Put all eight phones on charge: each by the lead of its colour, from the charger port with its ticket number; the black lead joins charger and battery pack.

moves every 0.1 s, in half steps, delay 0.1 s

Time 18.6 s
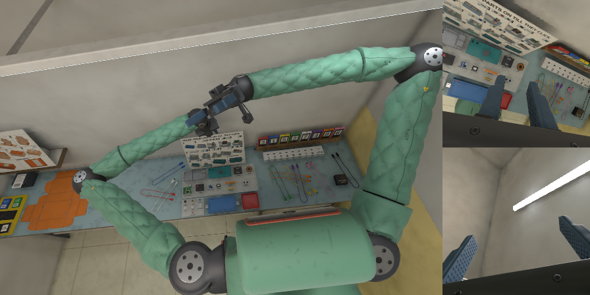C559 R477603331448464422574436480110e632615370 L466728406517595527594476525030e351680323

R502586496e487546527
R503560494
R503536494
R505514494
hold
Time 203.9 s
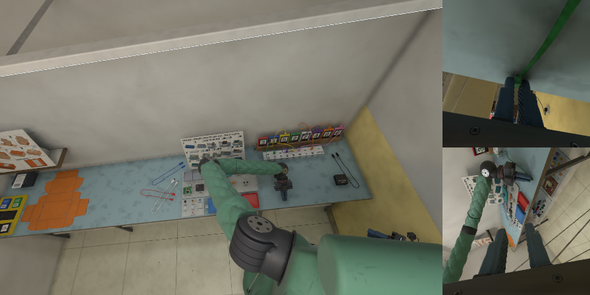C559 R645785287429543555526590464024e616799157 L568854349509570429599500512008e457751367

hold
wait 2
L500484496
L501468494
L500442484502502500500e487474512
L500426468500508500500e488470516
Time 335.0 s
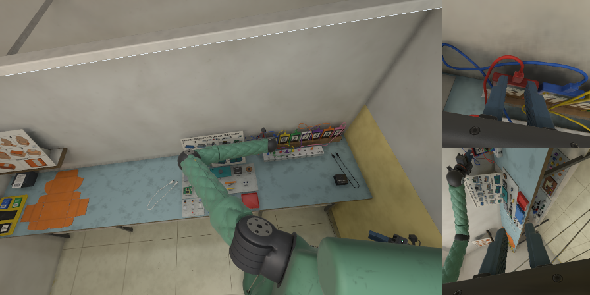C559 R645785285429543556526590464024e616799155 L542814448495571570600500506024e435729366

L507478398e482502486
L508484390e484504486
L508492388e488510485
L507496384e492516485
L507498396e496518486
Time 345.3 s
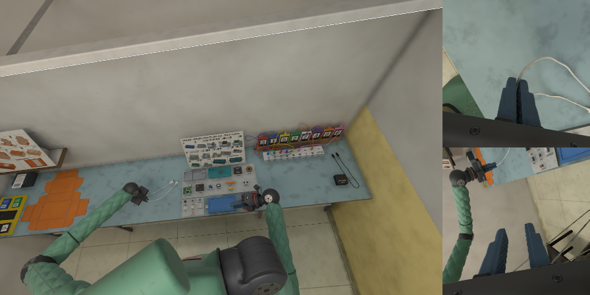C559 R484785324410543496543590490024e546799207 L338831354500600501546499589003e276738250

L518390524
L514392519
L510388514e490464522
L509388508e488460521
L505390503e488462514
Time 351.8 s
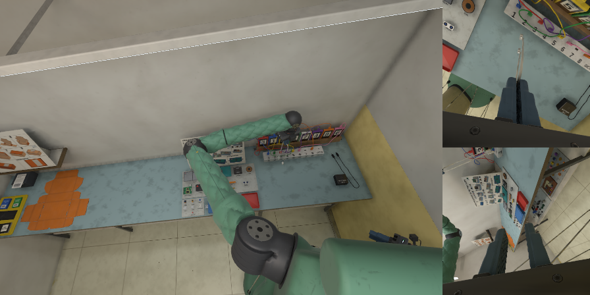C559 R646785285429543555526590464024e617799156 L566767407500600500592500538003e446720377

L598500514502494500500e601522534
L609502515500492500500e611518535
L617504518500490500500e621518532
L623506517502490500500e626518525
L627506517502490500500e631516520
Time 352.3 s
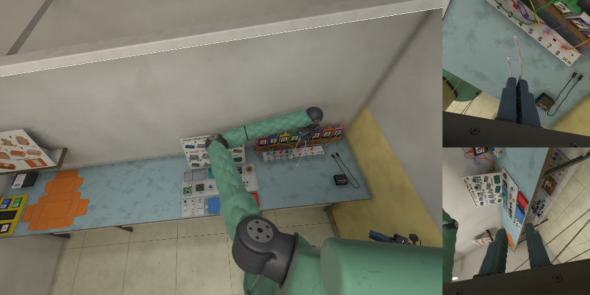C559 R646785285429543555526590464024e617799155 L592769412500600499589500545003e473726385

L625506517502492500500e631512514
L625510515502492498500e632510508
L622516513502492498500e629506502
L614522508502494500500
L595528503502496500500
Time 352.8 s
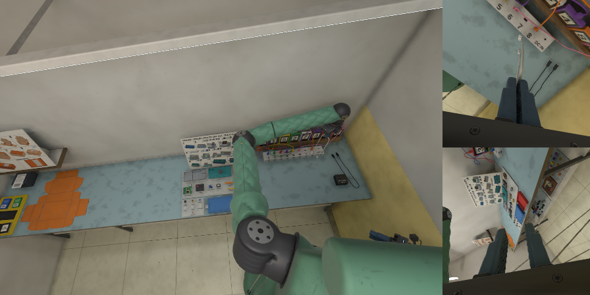C559 R646785285429543555526590464024e617799155 L626772417500600499585500552003e507729389

L572532495502496498500
L547538486
L524540479
L503548471
L484554466e493528489
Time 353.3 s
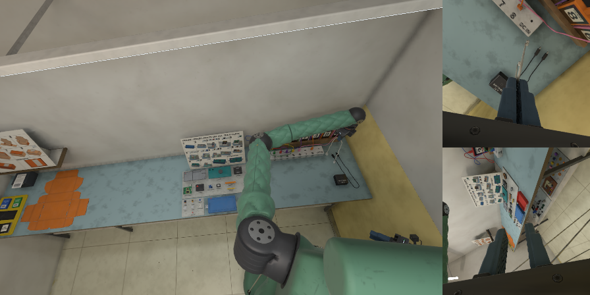C559 R646785285428543555526590464024e617799155 L648783415500600500583500555003e525733386

L465558460e471530489
L448564452e454538485
L431568448e437542481
L421570447500498500500e429542480
L417576446e425540477
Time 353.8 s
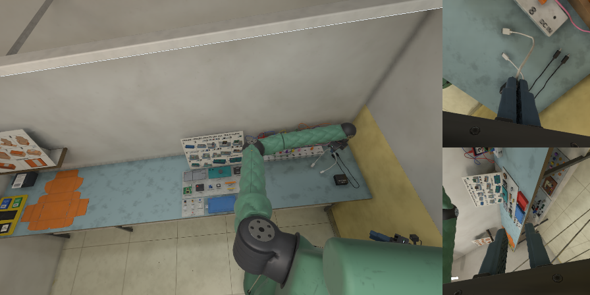C559 R646785285429543555526590464024e617799155 L640798405500600500583500555003e513742382

L419578447e428538474
L424580451e434536474
L425586451e436536472
L428586452e442534469
L430586454e444532469
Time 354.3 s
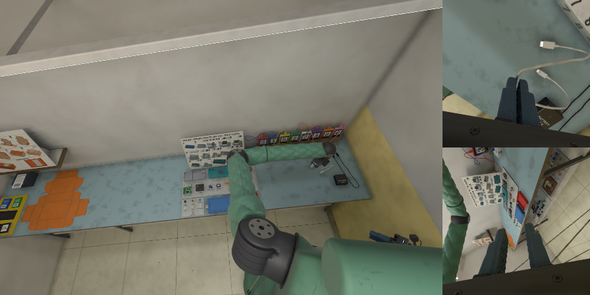C559 R646785285429543555526590464024e617799155 L617822390500600500583499556003e493752375

L436582455e452528470
L441574461
L448564466
L454558469
L463546474
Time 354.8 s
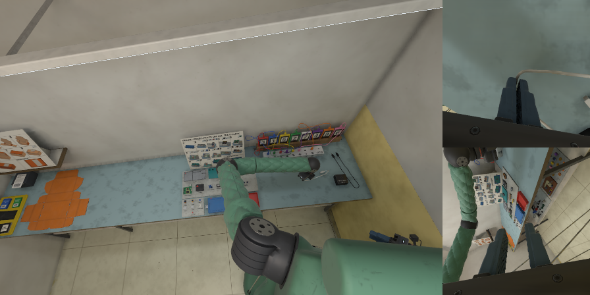C559 R646785285429543555526590464024e617799155 L600844379500600500583500556003e479759367

L469536480
L478526485
L484520488e496502498
L491512491e500500502
L495504495
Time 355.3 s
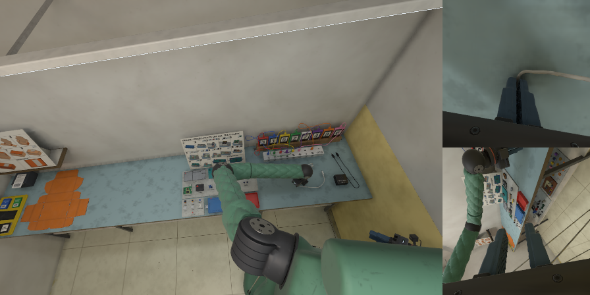C559 R646785285429543555526590464024e617799155 L593853375500600500583500556003e473762363

hold
L500498498
hold
hold
hold
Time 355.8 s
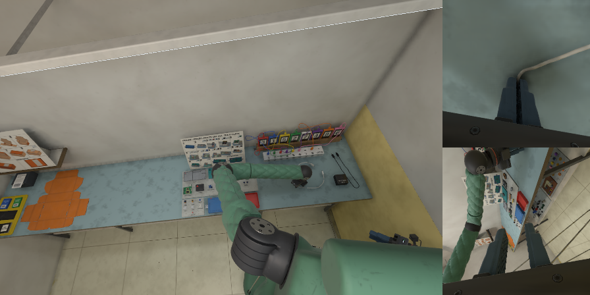C559 R646785285429543555526590464024e617799156 L592855374500600500583500556003e473762363

hold
hold
L502498498
hold
hold
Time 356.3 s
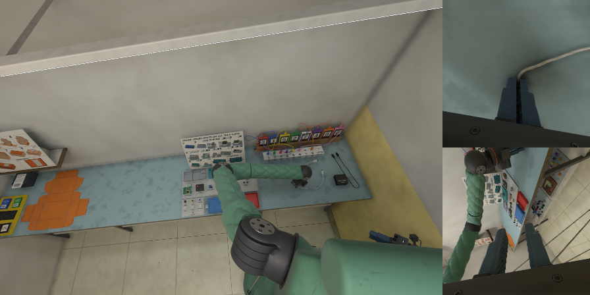C559 R646785285429543555526590464024e617799155 L593855374500600500583500556003e473762363

hold
L500498498500500500519
hold
hold
hold
hold
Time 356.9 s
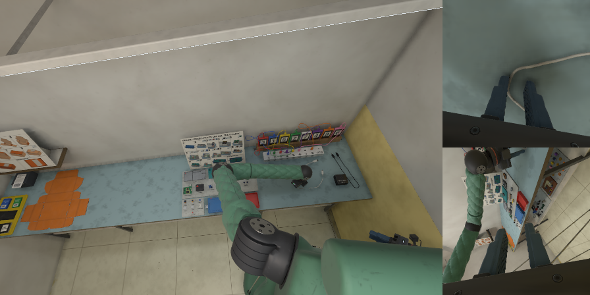C559 R646785285429543555526590464024e617799155 L593855374500600500583500556022e473762363

hold
hold
hold
L498486498
L498470498
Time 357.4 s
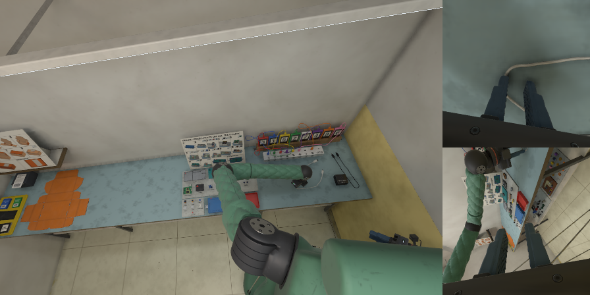C559 R646785285429543555526590464024e617799155 L593855374500600500583500556022e473762363

L498448500
L496428500
L490408501e483464522
L486398500e479458525
L480396500e474460521
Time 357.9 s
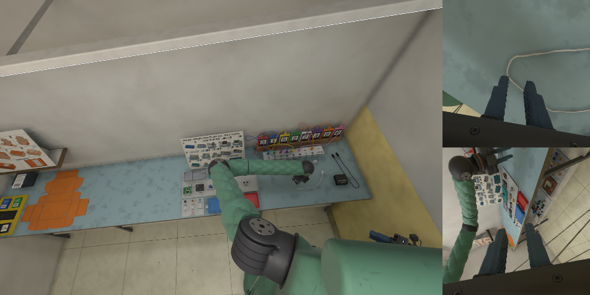C559 R646785285429543555526590464024e617799155 L592840374500600500583499556022e469757366

L476400501e472460518
L470408502
L470424502
L476448501
L484468500
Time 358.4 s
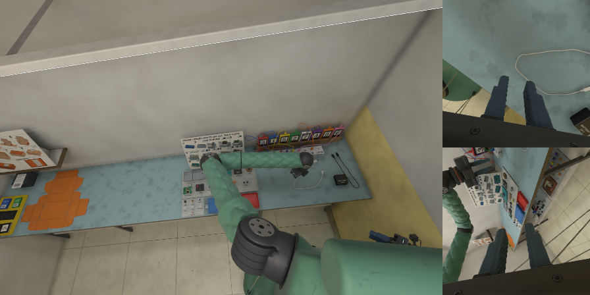C559 R646785285429543555526590464024e617799155 L585815375500600501583499556022e460746370

L494484499
L498492498
hold
hold
L502498498
L504496498
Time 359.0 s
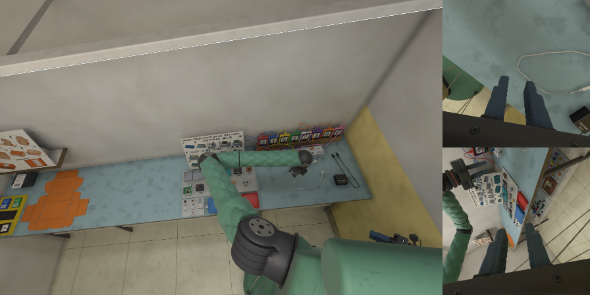C559 R646785285429543555526590464024e617799155 L582811375500600500583500556022e457744370

L512494501502500498500
L523490503502498496500
L535486506503496494500e522520497
L545484507503494490500e527528493
L556480509505494487500e533534492
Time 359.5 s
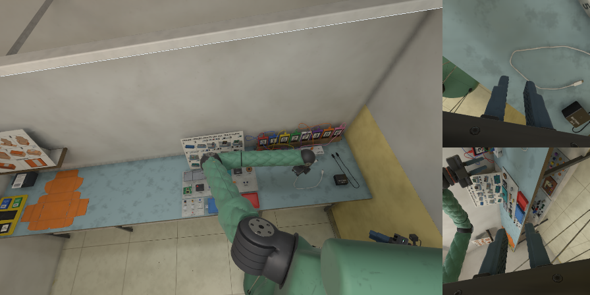C559 R646785285429543555526590464024e617799155 L588809377504600502582496558022e460746370

L564476510504492485500e541538491
L570470514504490483500e547544486
L577466517504488481500e552548482
L581462520506484479500e558552477
L579460521504482479500e559556473
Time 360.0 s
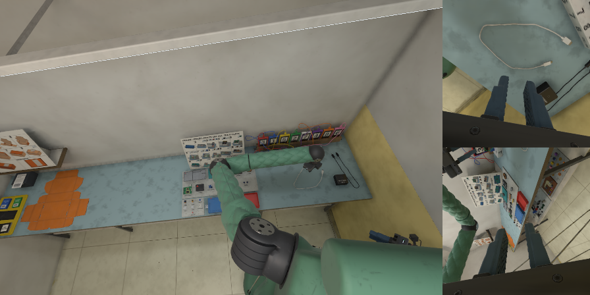C559 R646785285429543555526590464024e617799156 L607802381519598506574482565022e471757367

L577458523503480477500e562558466
L574458527501478476500e564560460
L568458532499474476500e567562456
L561460535497474476500e567562452
L553464538497472476500e568560445
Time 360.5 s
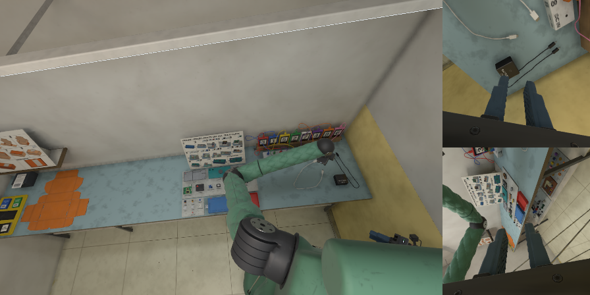C559 R646785285429543555526590464024e617799155 L625792388535593511556470577022e487772357

L541470541495468476500e567558439
L529478543491466479500e567556435
L519486544490466481500e568554431
L509494543490466481500e566548430
L499506542488466483500e562544428
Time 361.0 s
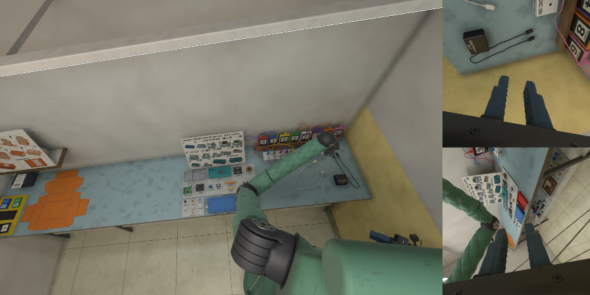C559 R646785285429543555526590464024e617799155 L637785401550585517522468592022e505788341

L489516540486466486500e558540429
L482526534486468488500e556534429
L478532531487468490500e554530429
L473538525485470492500e550526433
L470544520485470492500e545522438
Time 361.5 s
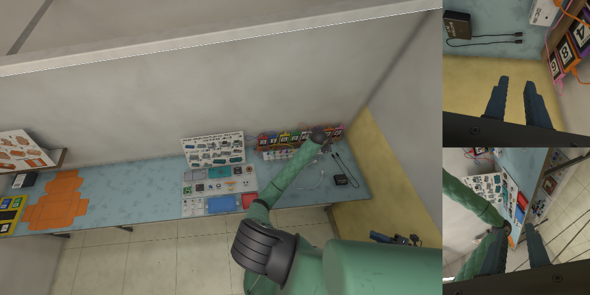C559 R646785285429543555526590464024e617799155 L634791410554581521493479598022e519798321

L470546516485474494500e539518443
L469544512485476496500e538512449
L472542505488480497500e531510458
L476536501490484497500e526508465
L478530499492486499500e521506471
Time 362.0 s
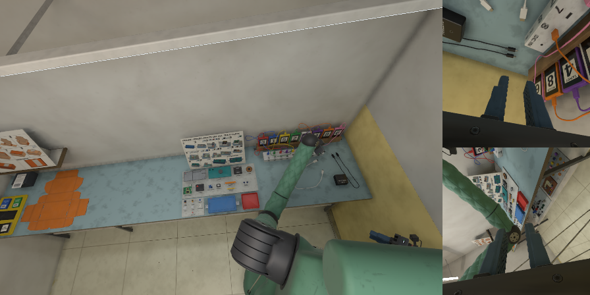C559 R646785285429543555526590464024e617799156 L627803414554581522470495595022e529803306

L482522500494490499500e516502480
L488516499496494498500e513500488
L492506499498496500500
hold
hold
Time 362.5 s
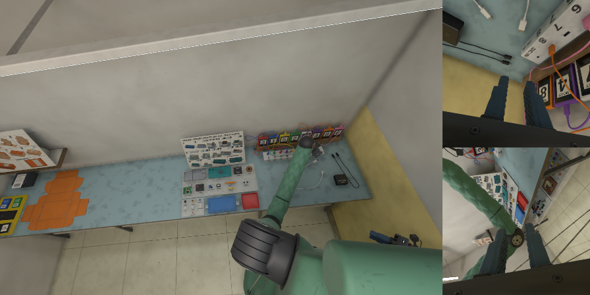C559 R646785285429543555526590464024e617799156 L623809414553582522462500592022e532804300

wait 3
L496498500
hold
L496496498
hold
hold
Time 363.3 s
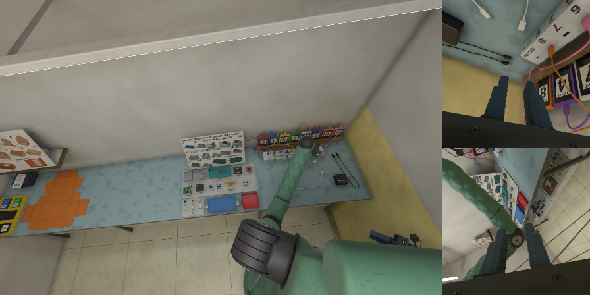C559 R646785285429543555526590464024e617799156 L623809414553582522462500592022e532804300

L498510500
L498524500500500500505
L498548498
L498568498
L496588498e488506487
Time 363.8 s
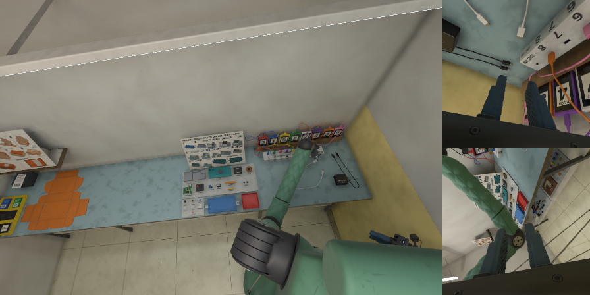C559 R646785285429543555526590464024e617799156 L623817414553582522462500592027e532805298

L496596500e487504492
L496592498e491502493
L498580498
L498558498
L498530500502500500500
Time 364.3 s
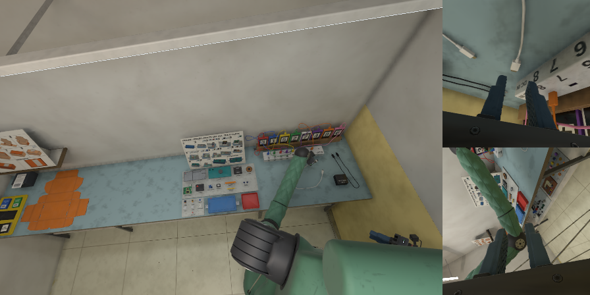C559 R646785285429543555526590464024e617799156 L623842414553582522462500592027e529806294

L496512500
hold
L498498498
hold
hold
L508500503
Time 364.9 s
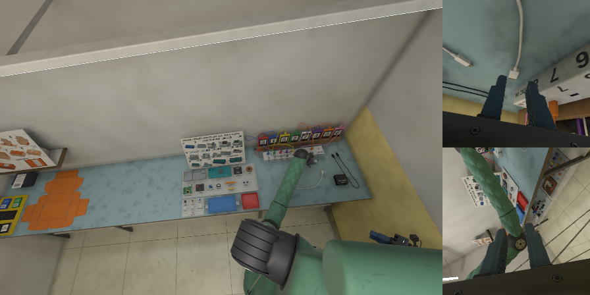C559 R646785285429543555526590464024e617799156 L623845414553582522462500592027e529806294

L519506506
L531516510500502500500
L538526514
L533530510
L521528506500500498500
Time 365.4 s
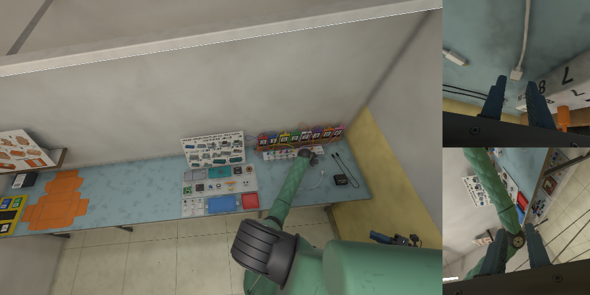C559 R646785285429543555526590464024e617799156 L630850417553582521463500593027e534804297

L508522503
L502516500500500500500
L498506498e499498512
hold
hold
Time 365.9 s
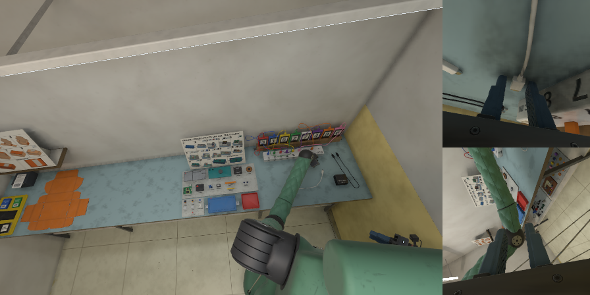C559 R646785285429543555526590464024e617799155 L633855417553582521463500593027e536803299

hold
L498498500500500500473
hold
hold
hold
hold
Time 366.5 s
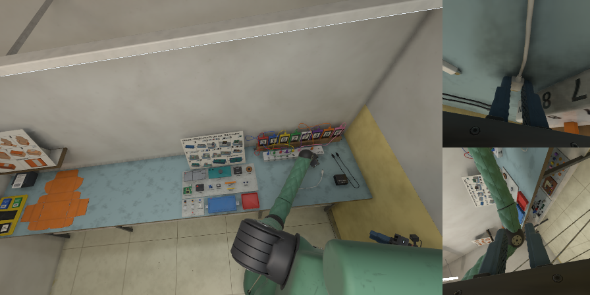C559 R646785285429543555526590464024e617799156 L633855418553582521463500593015e536803300

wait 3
L498484498
L498470498502502500500
L496454500507508509500
L492446501512518519500
L492446503520532534500
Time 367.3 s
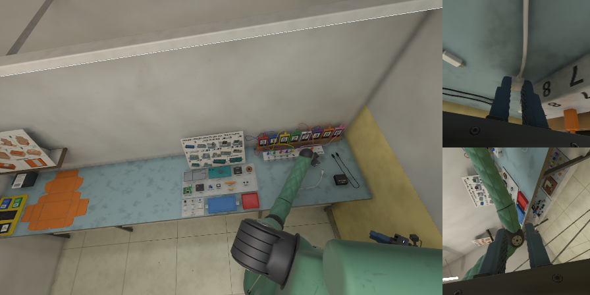C559 R646785285429543555526590464024e617799156 L632850418551583522465497594015e535804300

L490454503528544545500e472484566
L487458506533548552500e465482573
L482462504533550552500e466480571
L480464504533550552500e466478569
L477466507533550552500e466476565
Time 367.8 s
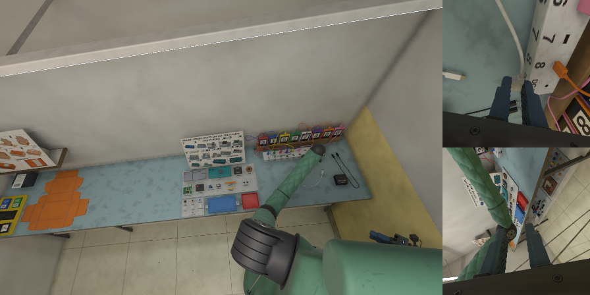C559 R646785285429543555526590464024e617799156 L630838419524592530511467594015e527800314

L473472507533550552500e461476561
L469476510533550552500e457474560
L465484510533548552500e454474556
L465490512533548552500e452472554
L469504512533550552500e456474550
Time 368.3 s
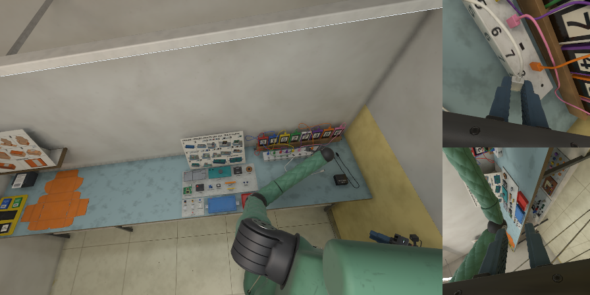C559 R646785285429543555526590464024e617799155 L623832421498585553567462563015e514794330

L477516511533550552500e463474543
L486528514533550552500e473474542
L493530523530546547500e485472540
L495526541522534534500e496474537
L497516555513520521500e510478531
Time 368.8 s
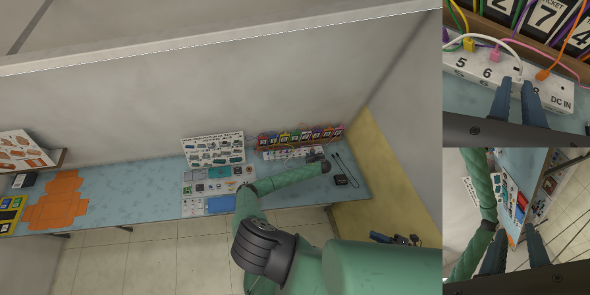C559 R646785285429543555526590464024e617799155 L618837426492561579598492516015e504787341

L496508547505508509500e513484523
L496500531
L496496515
hold
hold
